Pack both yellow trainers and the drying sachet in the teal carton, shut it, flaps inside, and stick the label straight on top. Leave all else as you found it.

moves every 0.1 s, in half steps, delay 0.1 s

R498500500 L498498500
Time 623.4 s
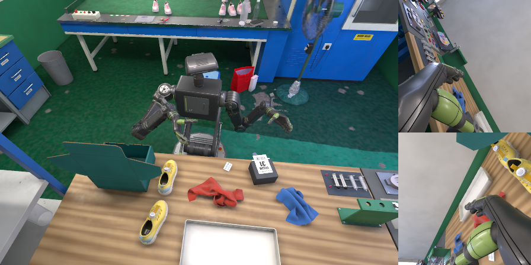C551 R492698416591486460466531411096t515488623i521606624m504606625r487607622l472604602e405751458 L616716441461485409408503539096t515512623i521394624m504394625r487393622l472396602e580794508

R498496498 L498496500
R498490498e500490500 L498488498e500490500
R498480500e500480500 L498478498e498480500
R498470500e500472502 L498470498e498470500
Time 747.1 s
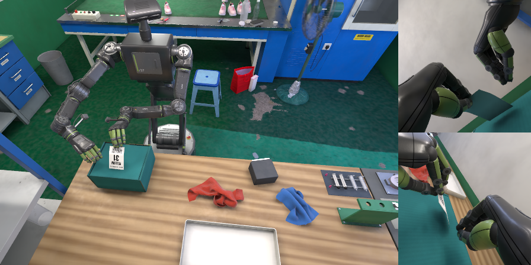C551 R381707382533591477576459449000t515542623i521551626m504550625r487551622l472553609e332684477 L402704393515548414509586550000t514460624i519450625m504450625r488454621l472452609e469710474

R550512493 L504536518e502504502
R554518495500502498500 L504530518
R550524499 L504524516
R542526502500500500500 L503518512
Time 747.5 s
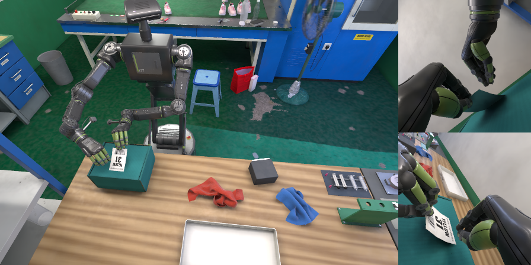C551 R392711380534591477575459448000t515542623i521551626m504550625r487551622l472553609e337685474 L402712397516549414507586550000t514460624i519450625m504450625r488454621l472452609e469711474

R536524502 L503510508
R524520504i500498499 L503502506
R516512502
R508504503
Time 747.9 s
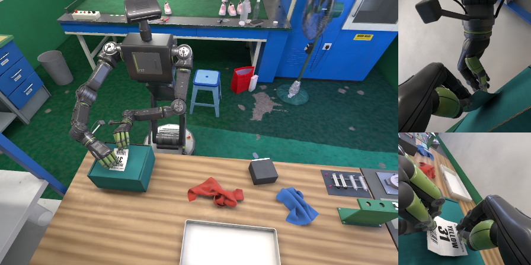C551 R399716380534591477575459448000t515542623i521551626m504550625r487551622l472553609e341688474 L402715398516549414507586550000t514460624i519450625m504450625r488454621l472452609e470713476

L502498502
hold
hold
R500506500 L502498500
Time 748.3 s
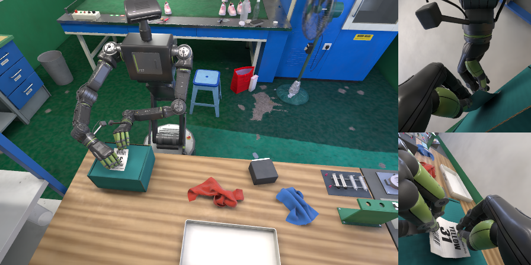C551 R400717380534591477575459448000t515542623i522552626m504550625r487551622l472553609e342689474 L402715398516549414507586550000t514460624i519450625m504450625r488454621l472452609e470713476

R498516500 L502500500
R500520502 L502500500
R502518502 L502500500
R502514502
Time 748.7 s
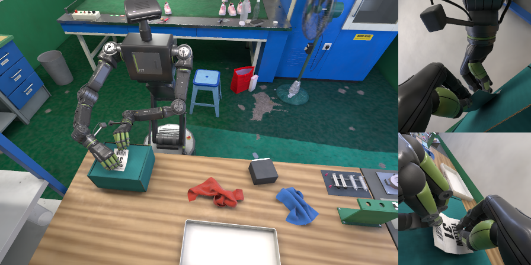C551 R399720380534591477575459448000t515543623i522552626m504550625r487551622l472553609e343690474 L402715398516549414507586550000t514460624i519450625m504450625r488454621l472452609e469713476

R504518502500500502500t501507497i499493498m500497499
R504518502t502514494i498488496m501495498
Rt502516492i498487494m501494497
Rt502516493i498487494
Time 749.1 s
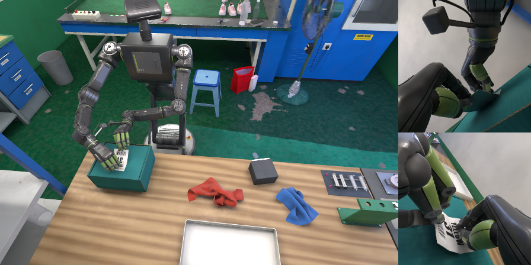C551 R399721380534591476575458448000t515546622i522552626m504549625r487551622l472553609e344690474 L402715398516549414507586550000t514460624i519450625m504450625r488454621l472452609e469713476

hold
Lt502484494i501511496m500505498
L502496500t501494498i501503499m500502499
Ri499486494 L502494498t500501500i499499500m500499500r500499500l500499500
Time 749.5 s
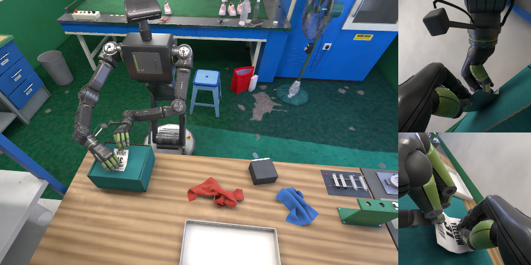C551 R399721380534591476575458449000t514547621i521552626m504549624r487551622l472553609e344690474 L402715398516549414507586550000t514460624i519450625m504450625r488454621l472452609e469713476

L502492498t500503500i499496501m500497500r500496500l500496500
L502490496t500505500i499492502m500494500r500494500l500495500
L501488494t501510500i500484501m500489500r500485501l500486500
L501488494t501511500i501488501r500489500l500490500
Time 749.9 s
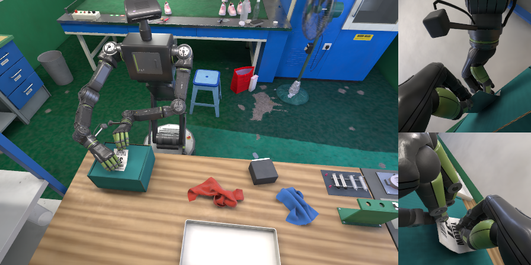C551 R399721380534591476575458449000t515547621i522552626m504549624r487551622l472553609e344690474 L402714397516549414507586550001t514464624i519449626m504447625r488450621l472448609e469712475

L501490494t501509500i502490500r500491500l502494500
L501490494i502499499l500495500e499488490
L502488496e499486488
Rt502512496i497488496m500496499 L502488496e499488490
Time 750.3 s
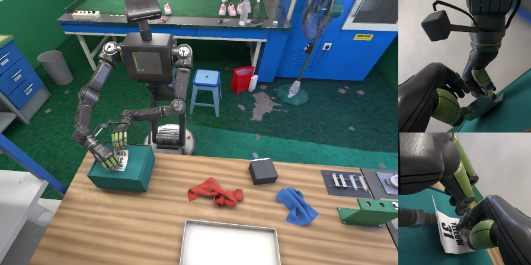C551 R399721380534591476575458449000t515547621i523552626m504549624r487551622l472553609e344690474 L402712395516549414507586550023t515475624i520436627m504438625r488438621l473438609e469710474

Rt501503499i498494498m500499500 L501490494t501499500l500499500e497488492
Rt501498501i499496499m500500501 L501492492e497488492
Rt502507497i499490496m500498499 L501492492t501498500e497490492
Rt503515493i498486494m501495498 L501490494t501498500e499490492
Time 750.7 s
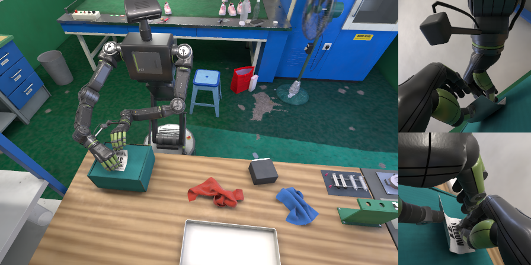C551 R400721380534591476575458449000t514547622i521552626m504549624r487551622l472553609e344690474 L402710394516549414507586550022t515475624i521438626m504438625r488437621l472435609e469708472

Rt503516493 L502488496t500497500e499490492
L502488498
L502488502t500498500
Ri500485494 L502486502
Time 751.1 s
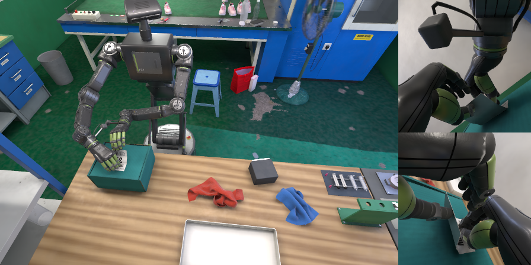C551 R399721380534591476575458448000t514547622i520553626m504550624r487551622l472553609e344690474 L402708393516549414507586550019t515472624i521438626m504438625r488437621l472435609e469706471

L503484506t500497499
L503484510t500496499
Ri497487494 L503484512t499494499
L501484512t499492499
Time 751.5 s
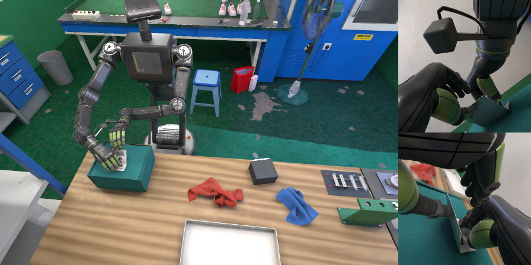C551 R399721380534591476575458449000t515548621i524551626m505550624r487551622l472553609e343690474 L402707393516549414507586550023t516476625i521438626m504438625r488437621l472435609e469706470

L501482512t498491498
L501480512t498489497
L501480514t498488497
L501484512t498491498
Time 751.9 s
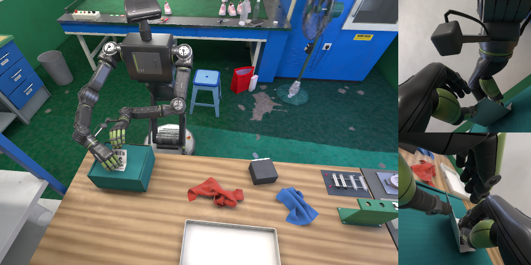C551 R399721380534591476575458448000t515549621i523552626m505550624r487551622l472553609e343690474 L402705394516549414507586550022t516475625i521438626m504438625r488437621l472435609e470706470

Lt500499501
Lt501502501
hold
hold
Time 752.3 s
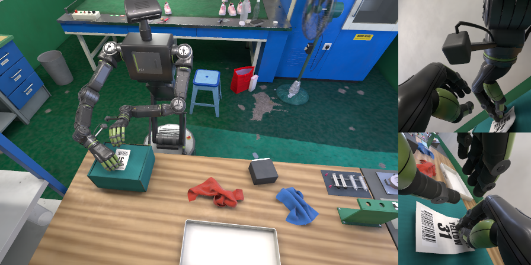C551 R399721380534591476575458449000t515548621i523551626m505550624r487551622l472553609e344690474 L402703395516549414507586550015t515467624i521438626m504438625r488437621l472435609e470706470

hold
R500510504 L502498502t500502501i500499500m500499500r500499500l500499500
R500498504t501506497i498491497m499497499 L509496507t500508501i500493500m500493500r500493500l500493500
R501484508t500497500i498496499m499499500 L520494516502500500500t500506500i500494500m500494500r500494500l500495500
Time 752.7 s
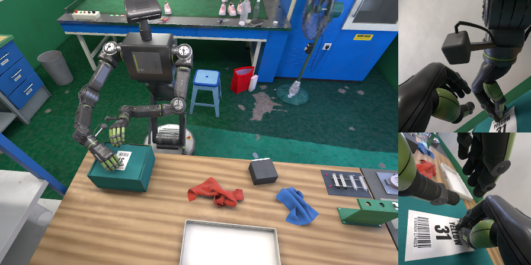C551 R399721380534591476575458449000t515548621i523551626m505550624r487551622l472553609e344690474 L402703395516549414507586550016t515469624i521438626m504438625r488437621l472435609e470706470

R504480536t500495501i499497499m499500500 L535492527508500499500t500513500i500487500m500487500r500489500l500488500
R508482563i499498499e441510534 L552488535510500499500t500503500i500497500m500497500r500497500l500497500
R505498556 L570484535514498499500t500513500i500487500m500487500r500487500l500487500
R505508530t500498500 L583482530516498498500t500511500i500489500m500489500r500488500l501492500e574498501
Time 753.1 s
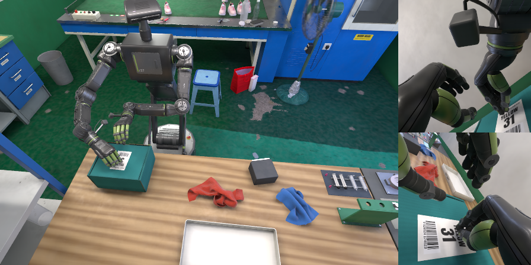C551 R400719386533591477575459448000t514545622i523552626m503550625r487551622l472553609e336691478 L408702400516553416507584554038t515479625i521427626m504427626r488427621l472425610e477707471

R505520510 L594482515518500498500e582492500
R504522500 L601482502518500498500l500496499e585486502
R502514500 L602480496520498498500e585482506
R500508502t501506499i499494498m500498500 L598478492520498498500e579476508
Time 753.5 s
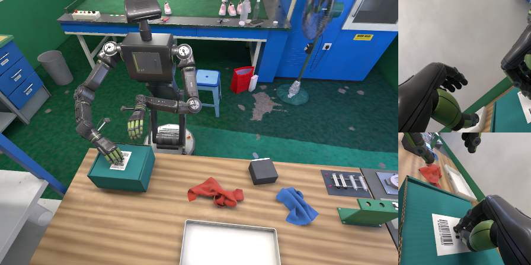C551 R400722390534591476575459448000t514545621i522552626m503549624r487551622l472553609e334693480 L428699404517563424508576564059t515490625i521416626m504416626r488416621l473416610e495706471

R500496502t502513495i498489496m501496499 L587482489518500498500l500499500e571474509
R503484508t503516493i498487495m501495498 L575486491516500498500
R503480534 L554488495512500499500
R504482560t503515494 L534490499506500499500
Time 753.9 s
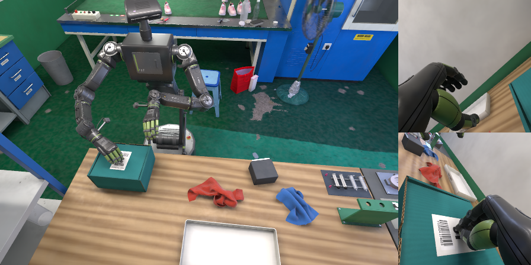C551 R401721390533591477575459448000t514547621i523551626m504549625r487551622l472553609e333693480 L447695403517572433509566574060t515490625i521416626m504416626r488416621l472413609e510701473

R503498552i496489495 L514494503
R503510526 L504496504
R501520508
R500524502i499487494
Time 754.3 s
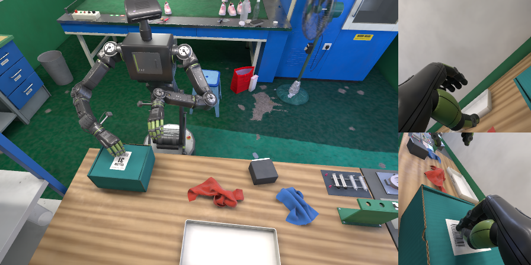C551 R401720399533591476575459448000t513548621i521551626m503550625r487551622l472553609e327694485 L451694403517574435509564576060t515490625i521416626m504416626r487416621l472413609e514700475

R502514502t503507497i500491496m501497498
R500510502t501498500i500496499m500500501
R500510502t501495501i499499500m500500501
Rt500495501m500500501
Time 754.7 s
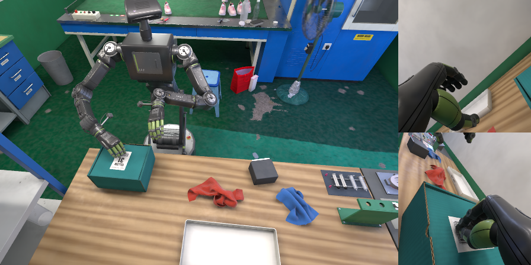C551 R401722399534591476575459448000t514548621i523552626m504550624r487551622l472553609e327695486 L452694403517574435509564576060t515490625i521416626m504416626r488416621l472413609e514700474

Rt501500500i499495498
Rt502509496i499491496m500498499
Rt503516493i498488495m500496498
hold
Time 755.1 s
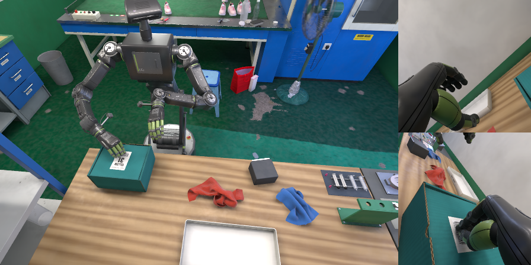C551 R401722399534591476575459448000t514546621i522550625m504549624r487551622l472553609e327695486 L452694403518574435509564576060t515490625i521416626m504416626r488416621l472413609e514700475

L498498500
Rt504516494i497491495m501495498
L498498500
hold
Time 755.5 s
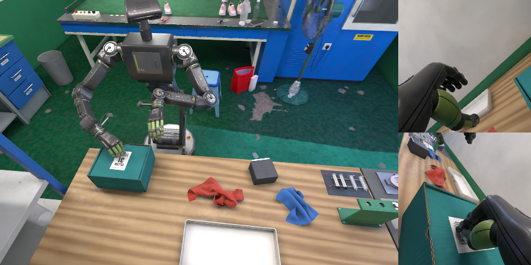C551 R401722399534591476575459448000t512547621i520548625m503549624r487551622l472553609e327695486 L451694403517574435509564576060t515490625i521416626m504416626r487416621l472413609e514700474

hold
hold
R500504500t505510496i501490496m502497499r500503500l500502501
R498498500t504494501i502504500m501509501r500509500l498510502
R496482502t503474503i501520500m499523502r500520501l499519501
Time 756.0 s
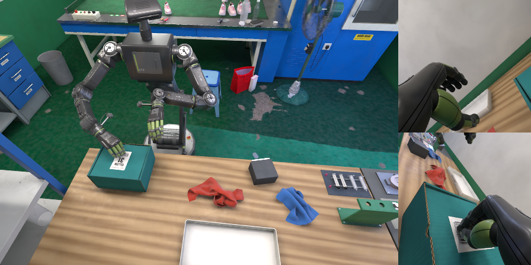C551 R401722399533591476575459448000t512548622i520551626m504551625r487552622l472554609e327695486 L451694402517574435509564576060t515490625i521416626m504416626r488416621l472413609e514700474

R492464505t502468503i501524500m499525502r500522500l500521500 L500498502
R483444510t501473502i500519500m501515500r500515500e480470500
R471438515i500512500m501509499r500510499l501510499
R460436518500504500500l501506499
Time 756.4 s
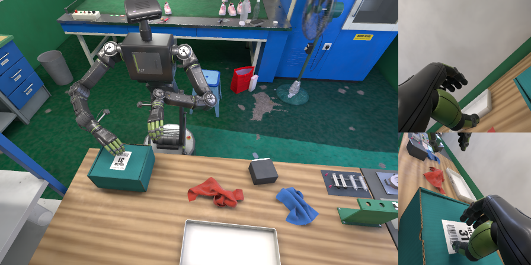C551 R398714400533591477575459448041t515518624i521574626m504574626r487574622l471576610e325692486 L451694402517574435509564576060t515490625i521416626m504416626r487416621l472413609e514700474

R450442521500510500500
R444450526500518500500
R441460532500524500500
R435464535500528500500
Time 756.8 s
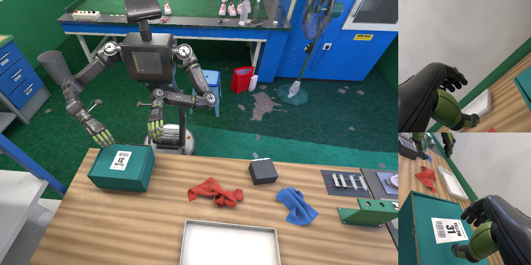C551 R387703405531591473570459441048t515515624i521578626m504578626r487578622l472581609e316686491 L451694402517574435509564576060t515490625i521416626m504416626r487416621l472413609e514700474

R435468537500530500500
R441472532500528500500
R450476527500524500500
R466482519500516500500
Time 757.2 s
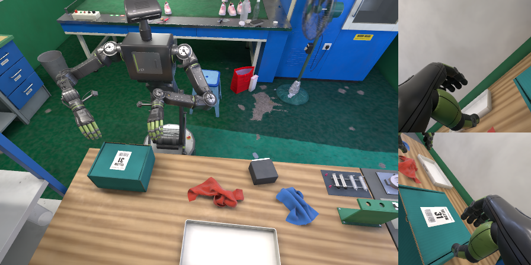C551 R373696411524591467555459427048t515515624i521578626m504578626r487578622l472581609e305681503 L451694402518574435509564576060t515490625i521416626m504416626r487416621l472413609e514700474

R479488514500510500500
hold
hold
hold
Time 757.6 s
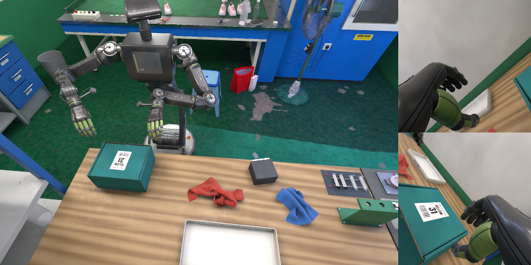C551 R368695413522591466550459424048t515515624i521578626m504578626r487578622l472581609e302679508 L451694402518574435509564576060t515490625i521416626m504416626r487416621l472413609e514700474

R502498502
hold
hold
hold
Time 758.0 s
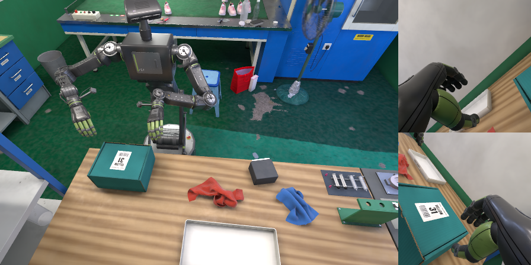C551 R368695413522591466550459424048t515515624i521578626m504578626r487578622l472581609e302679508 L451694402518574435509564576060t515490625i521416626m504416626r487416621l472413609e514700474

hold
hold
hold
hold
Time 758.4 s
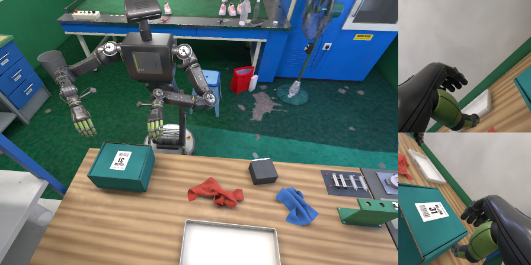C551 R368695413522591466550459424048t515515624i521578626m504578626r487578622l472581609e302679508 L451694402518574435509564576060t515490625i521416626m504416626r487416621l472413609e514700474

done
